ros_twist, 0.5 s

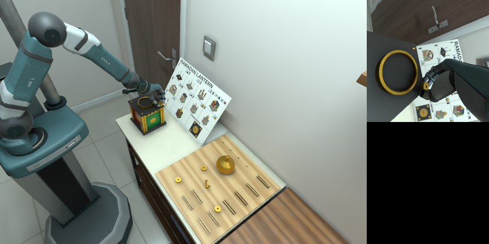R 186 564 163, 39 12 -91, -28 96 1, 20, tips 15 29 124, 24 66 126, 6 61 125. Base. Camera 826 -14 943, -43 52 -73, 75 66 3

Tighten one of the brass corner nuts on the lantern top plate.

twist: {linear: {x: 0.003, y: 0.001, z: 0.001}, angular: {x: -0.06, y: 0.41, z: -0.49}}
gripper: {position: 0.002}
thumb: {thumb_x: 0.002, thumb_y: 0.016, thumb_z: -0.011}
index: {index_x: -0.001, index_y: -0.012, index_z: -0.006}
middle: {middle_x: -0.002, middle_y: -0.010, middle_z: -0.005}
cmd_vel: {linear: {x: 0.000, y: 0.000}, angular: {z: 0.000}}
